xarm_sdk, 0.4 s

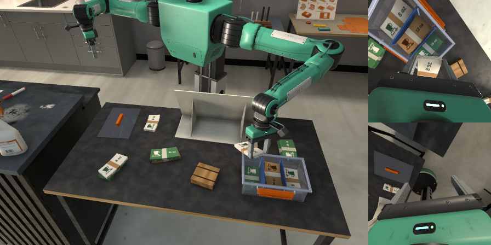R 423 -419 323, 0 -1 -100, -39 -92 1, 110. L 401 595 168, 12 11 -99, 89 -46 5, 63. Base. Camera 1097 824 893, -58 -51 -64, -64 77 -2
right.set_servo_cartesian([423.4, -418.9, 323.2, 179.4, -0.2, -23.0])
right.set_gripper_position(850)
left.set_servo_cartesian([400.9, 595.0, 167.5, 176.9, -8.5, 63.1])
left.set_gripper_position(483)
base.move(0.0, 0.0, 0.0)

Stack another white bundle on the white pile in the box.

left.set_servo_cartesian([370.6, 714.3, 186.6, 175.8, -16.8, 38.3])
left.set_gripper_position(437)
base.move(0.0, -0.1, 0.0)
